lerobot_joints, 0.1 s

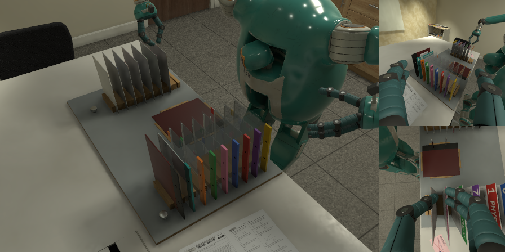R joints 67 127 -70 117 142 -67 4, 290 -409 269, 4 47 -88, 99 -13 -3, 12, tips 0 -15 145, 12 14 146, -12 14 146. L joints 113 136 -108 120 -7 60 -172, 328 334 403, 40 -87 -27, -89 -44 9, 126, tips 0 75 145, 12 -74 147, -12 -74 147. Torso joints 467. Base. Camera 992 632 947, -48 -57 -67, -76 65 0
{"right_j1.pos": 67.2, "right_j2.pos": 127.3, "right_j3.pos": -70.2, "right_j4.pos": 117.4, "right_j5.pos": 141.5, "right_j6.pos": -67.5, "right_j7.pos": 4.0, "right_grip.pos": 9, "right_thumb_x.pos": 0.0, "right_thumb_y.pos": -15.1, "right_thumb_z.pos": 144.9, "right_index_x.pos": 11.5, "right_index_y.pos": 14.1, "right_index_z.pos": 146.5, "right_middle_x.pos": -11.5, "right_middle_y.pos": 13.8, "right_middle_z.pos": 146.4, "left_j1.pos": 113.2, "left_j2.pos": 136.1, "left_j3.pos": -107.6, "left_j4.pos": 120.4, "left_j5.pos": -6.9, "left_j6.pos": 60.0, "left_j7.pos": -171.8, "left_grip.pos": 100, "left_thumb_x.pos": 0.0, "left_thumb_y.pos": 75.1, "left_thumb_z.pos": 145.4, "left_index_x.pos": 11.5, "left_index_y.pos": -74.1, "left_index_z.pos": 146.5, "left_middle_x.pos": -11.5, "left_middle_y.pos": -74.1, "left_middle_z.pos": 146.5, "t1.pos": 466.9, "forward.pos": 0.0, "left.pos": 0.0, "turn_left.pos": 0.0}

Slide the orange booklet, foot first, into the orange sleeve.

{"right_j1.pos": 66.4, "right_j2.pos": 130.5, "right_j3.pos": -74.8, "right_j4.pos": 114.0, "right_j5.pos": 143.2, "right_j6.pos": -69.6, "right_j7.pos": -4.8, "right_grip.pos": 10, "right_thumb_x.pos": 0.0, "right_thumb_y.pos": -15.2, "right_thumb_z.pos": 144.9, "right_index_x.pos": 11.5, "right_index_y.pos": 13.9, "right_index_z.pos": 146.4, "right_middle_x.pos": -11.5, "right_middle_y.pos": 13.6, "right_middle_z.pos": 146.3, "left_j1.pos": 113.2, "left_j2.pos": 136.0, "left_j3.pos": -107.6, "left_j4.pos": 120.3, "left_j5.pos": -6.9, "left_j6.pos": 60.0, "left_j7.pos": -171.8, "left_grip.pos": 100, "left_thumb_x.pos": 0.0, "left_thumb_y.pos": 75.1, "left_thumb_z.pos": 145.4, "left_index_x.pos": 11.5, "left_index_y.pos": -74.1, "left_index_z.pos": 146.5, "left_middle_x.pos": -11.5, "left_middle_y.pos": -74.1, "left_middle_z.pos": 146.5, "t1.pos": 466.9, "forward.pos": 0.0, "left.pos": 0.0, "turn_left.pos": 0.0}
